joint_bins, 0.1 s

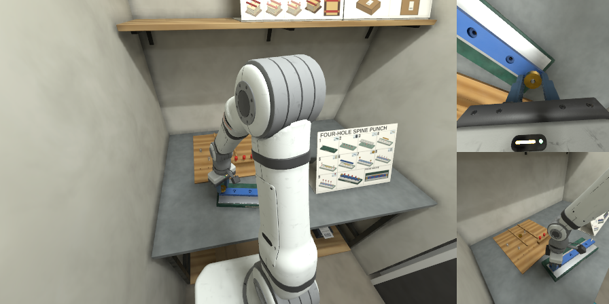R joints -13 17 130 0 33 -19, 440 85 83, 0 0 -100, -52 85 0, 31. Torso joints 434. Base. Camera 6 136 692, 73 -13 -67, -17 -98 0

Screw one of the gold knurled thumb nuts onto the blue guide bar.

128 128 128 128 128 170 46 128 128 128 128
